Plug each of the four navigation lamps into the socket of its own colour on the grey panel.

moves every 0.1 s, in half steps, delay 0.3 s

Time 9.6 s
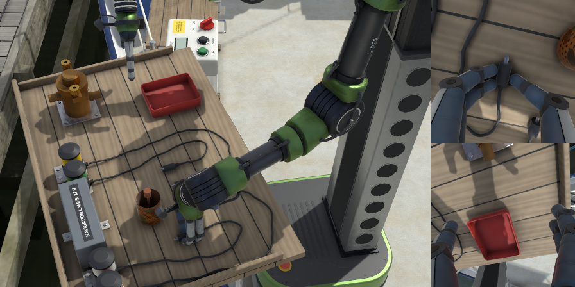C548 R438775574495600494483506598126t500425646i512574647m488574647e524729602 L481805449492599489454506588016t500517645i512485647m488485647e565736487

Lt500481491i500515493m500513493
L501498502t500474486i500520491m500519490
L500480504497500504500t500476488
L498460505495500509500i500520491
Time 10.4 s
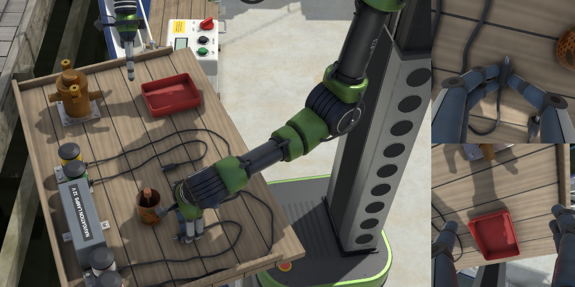C548 R438775573495600494483505598126t500425646i512574647m488574647e524729602 L480804449491599488454506588009t500514644i512487646m488488646e566737487

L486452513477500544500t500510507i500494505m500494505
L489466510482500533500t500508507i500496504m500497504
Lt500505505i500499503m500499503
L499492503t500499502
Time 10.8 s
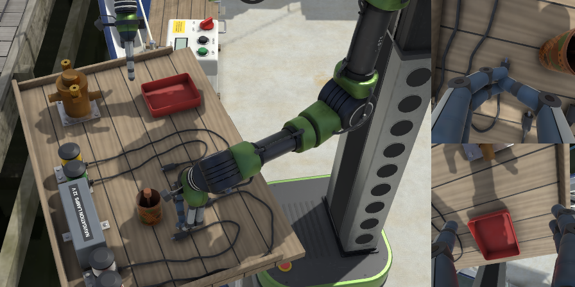C548 R438775573495600494483505598126t500425646i512574647m488574647e524729602 L478795449473594479452506588000t500502639i512498642m488498642e575738493

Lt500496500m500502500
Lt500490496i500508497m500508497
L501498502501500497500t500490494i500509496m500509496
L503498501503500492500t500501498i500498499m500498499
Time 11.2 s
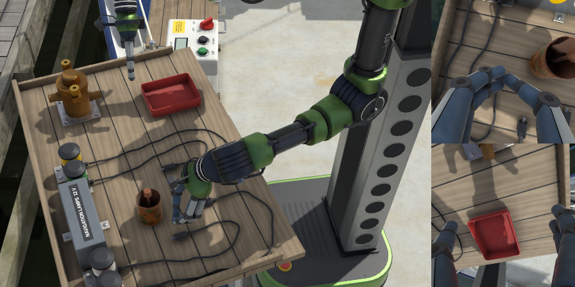C548 R438775573495600494483505598126t500425646i512574647m488574647e524729602 L476790450461588472451505587000t500508645i512495647m488495647e581738497

L504500500508500485500t500518501i500482501m500482501
L507504497513502476500t500525502i500475501m500475501
L510510493515502471500t500522502i500477501m500477501
L510518493518502467500
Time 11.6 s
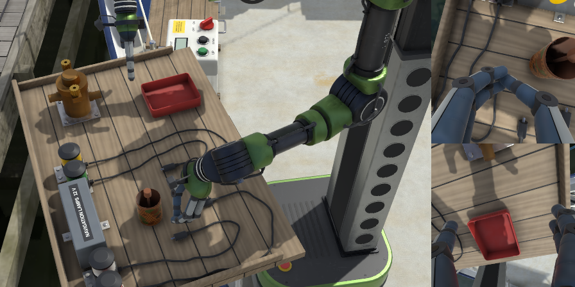C548 R438775573495600494483505598126t500425646i512574647m488574647e524729602 L476790450462588473451506587000t500505644i512497646m488497646e580738497

L511526495517502465500i500494500m500494500
L507530497516502468500
L505532497514502473500
L503530501509500482500
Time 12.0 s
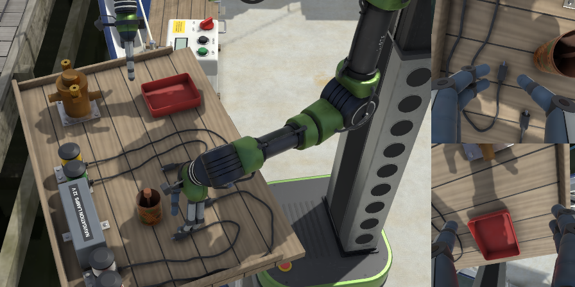C548 R438775573495600494483505598126t500425646i512574647m488574647e524729602 L478792449474594480453506588040t500529646i512472647m488472647e574738493

L503526501506500488500
L502518504
hold
hold
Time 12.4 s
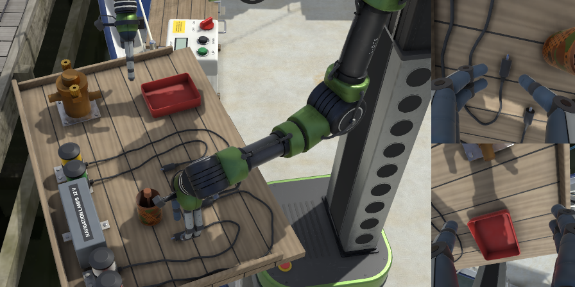C548 R438775573495600494483505598126t500425646i512574647m488574647e524729602 L479797449489599488455506589043t500531646i512470647m488470647e566737487

hold
L501512502t500498500i500502500m500502500
L501524502t500494500i500506500m500505500
L501530502m500505500
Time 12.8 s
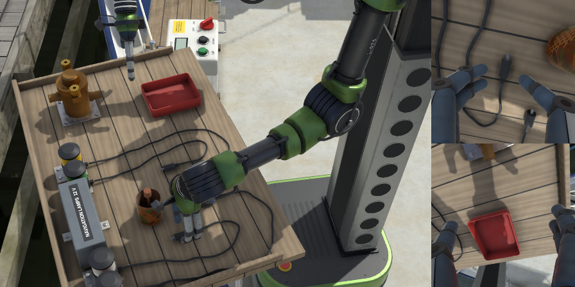C548 R438775573495600494483505598126t500425646i512574647m488574647e524729602 L479800449492599489455506589043t500531646i512470647m488470647e565736487

L501528502t500494500i500506500m500505500
L501522502500500500500t500494500i500506500m500505500
L504516503t500494500i500506500m500505500
Lt500494500i500506500m500505500
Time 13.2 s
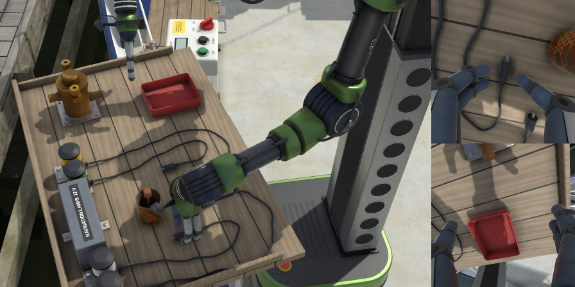C548 R438775573495600494483505598126t500425646i512574647m488574647e524729602 L479803449492599489455506589035t500526646i512475647m488474647e564736486

Lt500494500i500506500m500505500
Lt500494500i500506500m500505500
L503502501t500494500i500506500m500505500
Lt500497500i500503500m500506500
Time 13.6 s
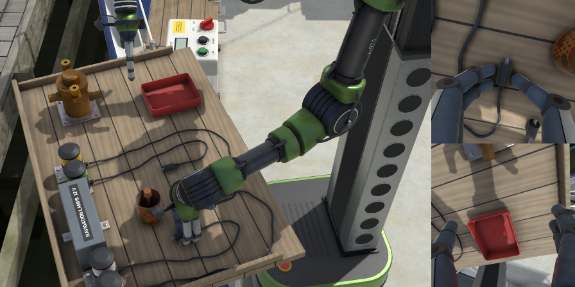C548 R438775573495600494483505598126t500425646i512574647m488574647e524729602 L479805449492599489455506589022t500520646i512481647m488480647e564736486

L503502501499500498500t500500499i500501500m500506500
Lt500497499i500503499m500501500
Lt500487495i500511496m500507497
Lt500478490i500518492m500514493
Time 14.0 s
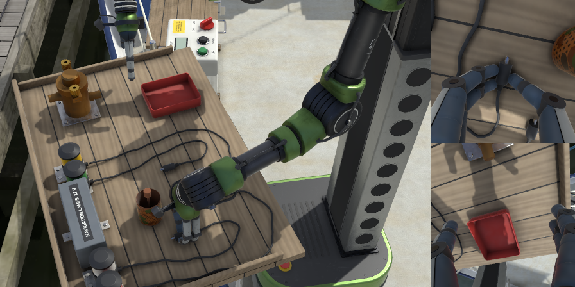C548 R438775573495600494483506598126t500425646i512574647m488574647e524729602 L479805449492599489455506589013t500516646i512485648m488485647e564736486

Lt500473485i500522489m500520490
Lt500474486
Lt500475487i500522490
L503488501
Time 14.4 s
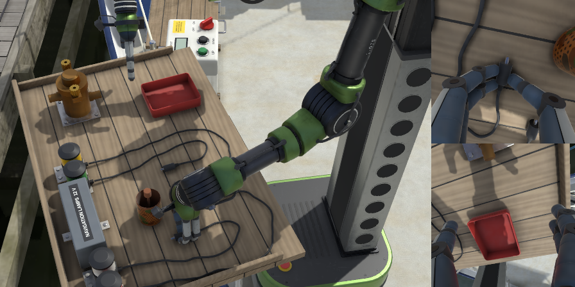C548 R438775573495600494483505598126t500425646i512574647m488574647e524729602 L479805449492599489455506589010t500514645i512486647m488487647e564736486

L501466502499500503500
L497442504495500509500
L493424508490500520500
L488420512484500532500
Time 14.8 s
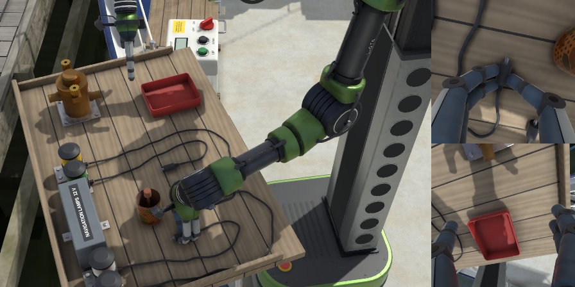C548 R438775573495600494483505598126t500425646i512574647m488574647e524729602 L479805449492599489455506589009t500513644i512487647m488487646e564736486

L483422515480500538500
L478428515478500542500
L474434515477500544500
L467436518477498544500
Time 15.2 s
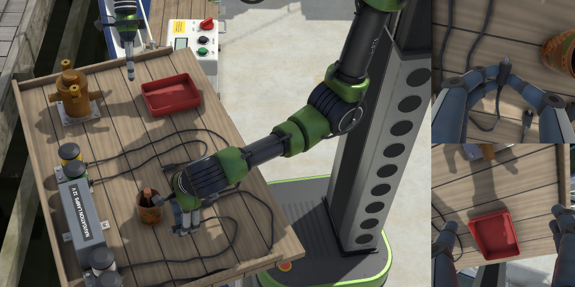C548 R438775573495600494483505598126t500425646i512574647m488574647e524729602 L477796449484598485454506589009t500513644i512487647m488487646e568737489

L459436522479498543500
L444434527482498537500
L423432534488498526500
L409440537496498506500
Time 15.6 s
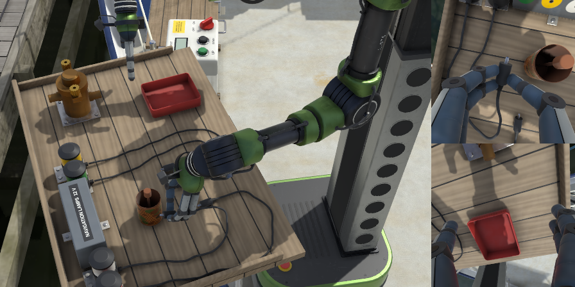C548 R438775573495600494483505598126t500425646i512574647m488574647e524729602 L473785451462589474453506588009t500513644i512487647m488487646e577738495

L408454535507498486500
L418474532515500471500
L431486526521500461500
L440498522522500458500t500476488i500523489
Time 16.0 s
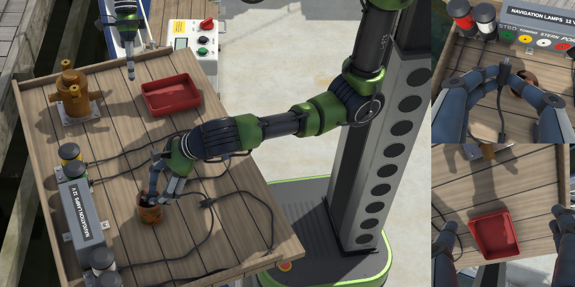C548 R438775573495600494483505598126t500425646i512574647m488574647e524729602 L462774455449579466451505587009t500513644i512487647m488487646e577738495

L448504520524498458500
L451514519523498456500
L451526519523498456500
L450548520520500462500
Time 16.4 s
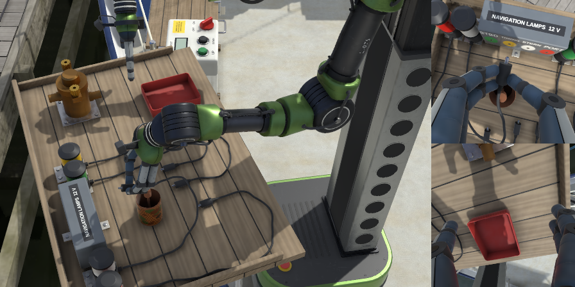C548 R438775573495600494483505598126t500425646i512574647m488574647e524729602 L449772460465590474451506587009t500513644i512487647m488487646e558735488

L448576520515498475500
L454596520509498487500
L468602517
L483590510
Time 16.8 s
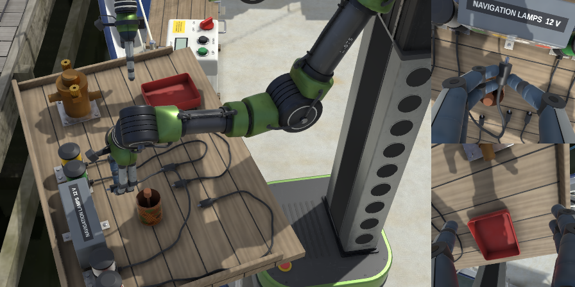C548 R438775573495600494483505598126t500425646i512574647m488574647e524729602 L442776463488598486452507588009t500513644i512487647m488487646e539728483

L494572507
L499548503
L501526502
hold
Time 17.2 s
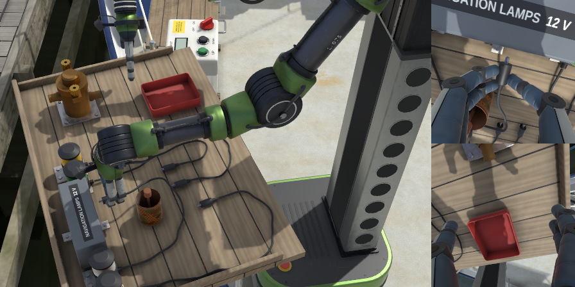C548 R438775573495600494483505598126t500425646i512574647m488574647e524729602 L435791465494599490452506587009t500513644i512487647m488487646e530723481

hold
hold
hold
hold
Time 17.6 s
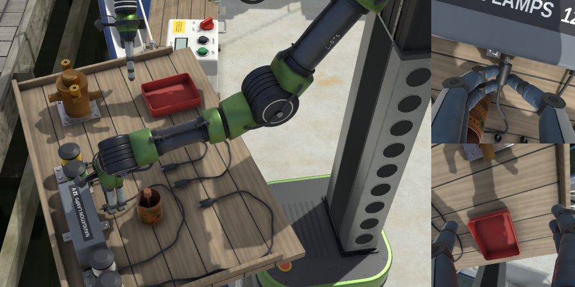C548 R438775573495600494483505598126t500425646i512574647m488574647e524729602 L435798465494599490452506587009t500513644i512487647m488487646e528721481

Lt500477489m500520490
hold
L504496503
hold
hold
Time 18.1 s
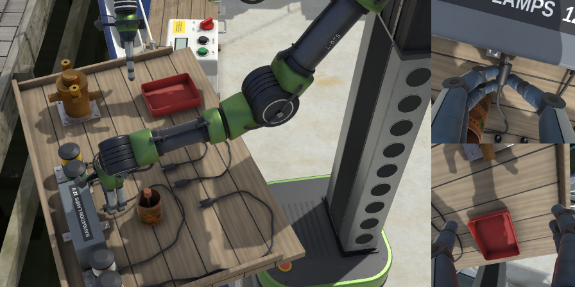C548 R438775573495600494483505598126t500425646i512574647m488574647e524729602 L435798465494599490452506587009t500513645i512487647m488487646e528722481

hold
L496498502497500504500
L489498501496500506500
L487498500
L483498497497500504500
L485496496
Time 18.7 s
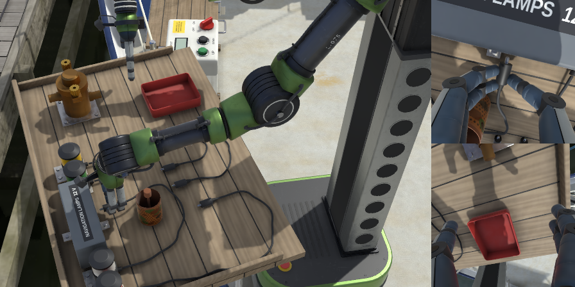C548 R438775573495600494483505598126t500425646i512574647m488574647e524729602 L435798465493599489452506587009t500513645i512487647m488487646e529722481

L484494494
L482494495
L479492492
L476492491
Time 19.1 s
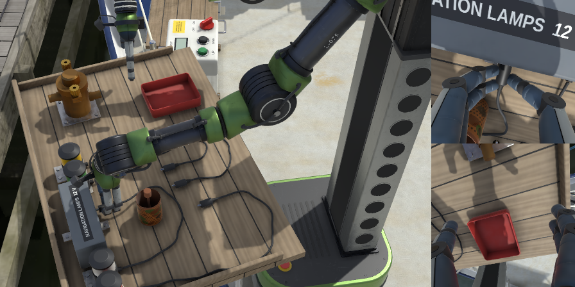C548 R438775573495600494483505598126t500425646i512574647m488574647e524729602 L432798465491599488452506587009t500513645i512487647m488487646e527721480

L473490491
hold
Lt500475487i500522490m500519491
hold
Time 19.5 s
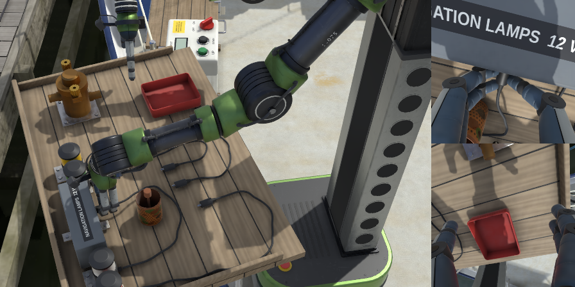C548 R438775573495600494483505598126t500425646i512574647m488574647e524729602 L430798464492599488452506587009t500513645i512487647m488487646e524718479

hold
L489492496
L497494499
L503496501
L509498505
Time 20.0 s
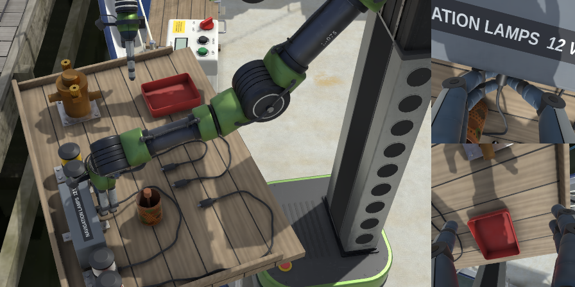C548 R438775574495600494483506598126t500425646i512574647m488574647e524729602 L430798464493599489452506587009t500513645i512486647m488487646e522717479

L509498505
hold
hold
hold
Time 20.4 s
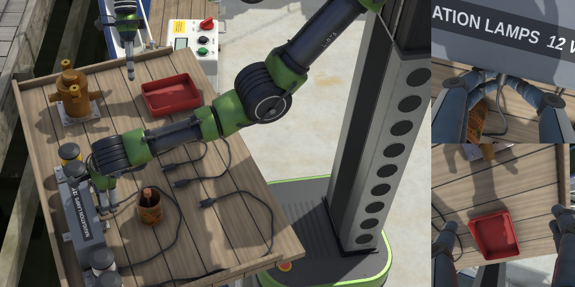C548 R438775573495600494483505598126t500425646i512574647m488574647e524729602 L430798464491599488451506587009t500513645i512487647m488487646e524719480

L505498502t500481491i500517493m500515494
L504498503t500493497i500506498m500505498
Lt500501500i500499500m500499500
L504494503t500502500i500498500m500498500
L506476504499500503500t500503500i500497500m500497500
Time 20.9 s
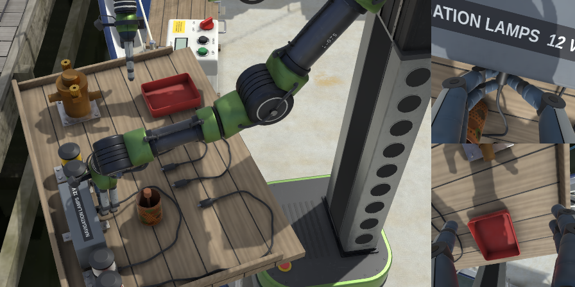C548 R438775573495600494483505598126t500425646i512574647m488574647e524729602 L430798464491599488452506587009t500513645i512486647m488487646e525720480

L507456506496500506500t500503500i500496500m500496500
L512440512491500518500t500512500i500488499m500488500
L518432518484502527500t500513500i500487499m500487500
L526438523478502537500
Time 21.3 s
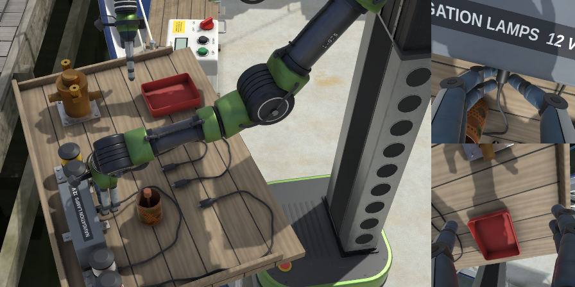C548 R438775573495600494483505598126t500425646i512574647m488574647e524729602 L431796464490599488452506587016t500517645i512484647m488484646e526720480

L529446528476500542500t500505500i500495500
L532456531475500545500
L533464533473500546500
L537472536473500546500
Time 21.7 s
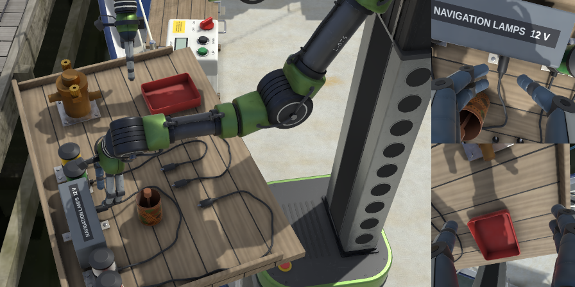C548 R438775573495600494483505598126t500425646i512574647m488574647e524729602 L433786466476595480451506587041t500529645i512471646m488472647e537727484

L540478538473500546500
L547482544474500548500
L555488551475500545500
L569496567479502539500
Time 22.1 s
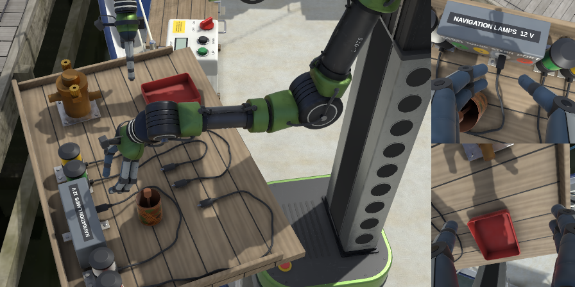C548 R438775573495600494483505598126t500425646i512574647m488574647e524729602 L437781471454582467450506586042t500530645i512470647m488471647e555735491

L582506580485502529500
L587518585495502509500
L583526582507500488500
L569528571517500470500
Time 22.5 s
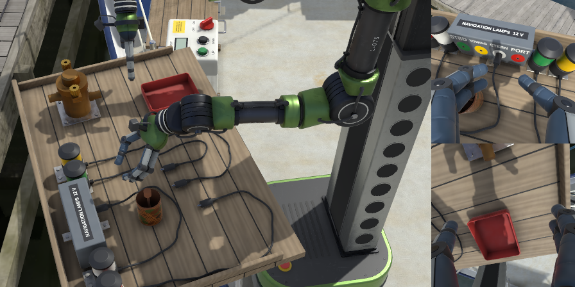C548 R438775573495600494483505598126t500425646i512574647m488574647e524729602 L446779479436565458449505586042t500530645i512470647m488471647e574738496

L556530557521500461500
L544530546523500456500
L536530538524500453500
L532528534526500452500
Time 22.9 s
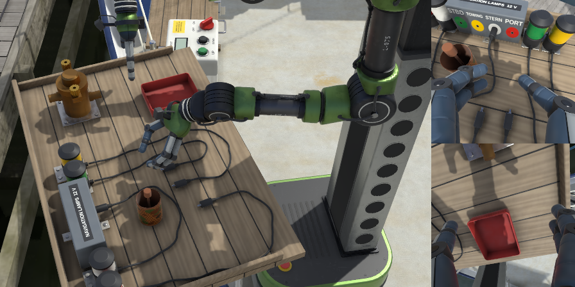C548 R438775573495600494483505598126t500425646i512574647m488574647e524729602 L458783491440569460449505586042t500530645i512470647m488471647e587738496

L527528529526500452500
L525530526524500453500
L522532523525500455500
L518534520522500458500
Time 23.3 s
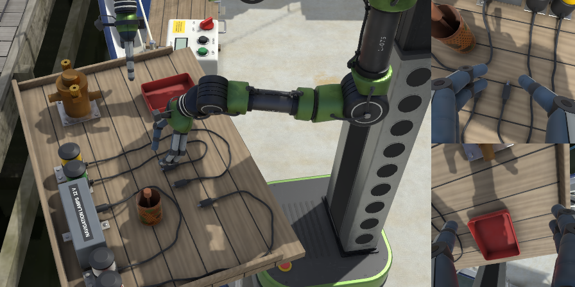C548 R438775573495600494483505598126t500425646i512574647m488574647e524729602 L464788497460587471451506587042t500530645i512470647m488471647e584738496

L515536517520500464500
L510536513514500473500
L509534509509500482500
L507524506
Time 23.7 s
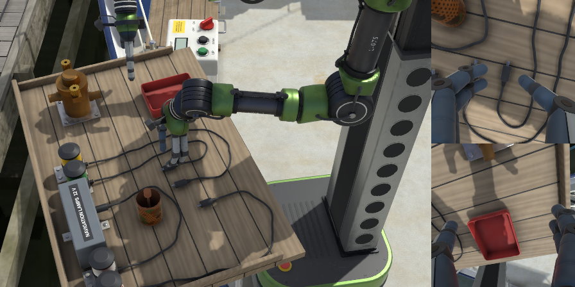C548 R438775573495600494483505598126t500425646i512574647m488574647e524729602 L468794501482597483452507588042t500530645i512470647m488471647e575738496

L504514505
hold
hold
hold
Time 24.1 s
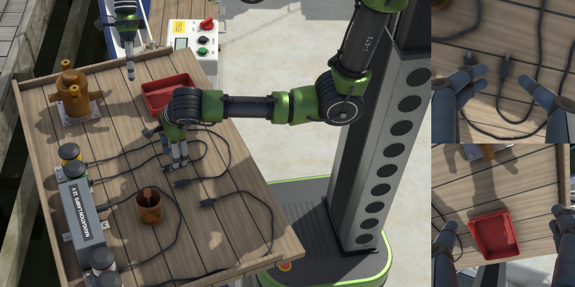C548 R438775573495600494483505598126t500425646i512574647m488574647e524729602 L470799502492599488453507588042t500530645i512470647m488471647e569738496

hold
hold
hold
L501500502
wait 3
L504512503t500497500i500504500m500504500
L505524502502500499500t500496500i500505500m500505500
L506530504i500505500m500505500
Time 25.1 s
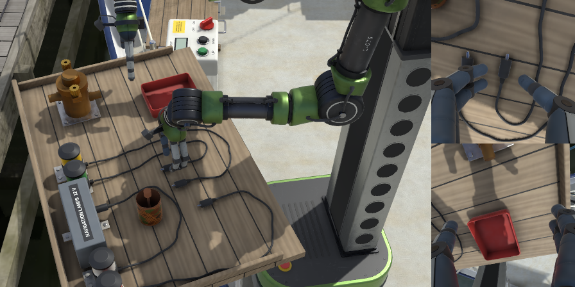C548 R438775573495600494483505598126t500425646i512574647m488574647e524729602 L470800502492599488453507588042t500530645i512470647m488471647e569737496

L505530502t500496500i500505500m500505500
L504522503t500496500i500505500m500505500
L504516503t500496500i500505500m500505500
Lt500496500i500505500m500505500
